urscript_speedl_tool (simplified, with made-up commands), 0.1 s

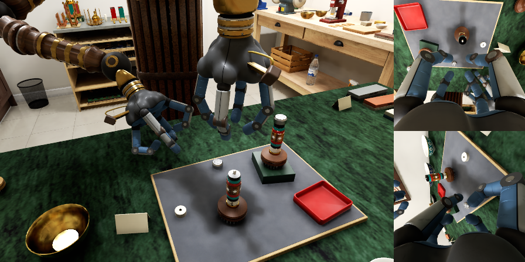R -71 405 537, 57 62 -54, 13 58 80, 15, tips 0 0 178, 35 0 132, 0 34 132, -34 0 132. L 63 278 447, 1 100 1, -39 1 -92, 49, tips 0 34 179, 34 0 179, 0 -35 179, -34 0 178. Base. Camera 527, -2 55 83, 100 3 0

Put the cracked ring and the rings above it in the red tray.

right: speedl(in_tool([0.000, 0.000, 0.000, 0.00, 0.00, 0.00]), a=5)
right: rq_move(236)
right: set_thumb([0.000, 0.000, 0.000])
right: set_index([0.000, 0.000, 0.000])
right: set_middle([0.000, 0.000, 0.000])
right: set_ring([0.000, 0.000, 0.000])
left: speedl(in_tool([0.063, 0.110, 0.034, 0.00, -0.01, -0.04]), a=5)
left: rq_move(191)
left: set_thumb([0.000, 0.000, 0.000])
left: set_index([0.000, 0.000, 0.000])
left: set_middle([0.000, 0.000, 0.000])
left: set_ring([0.000, 0.000, 0.000])
set_base([0.000, 0.000, 0.00])
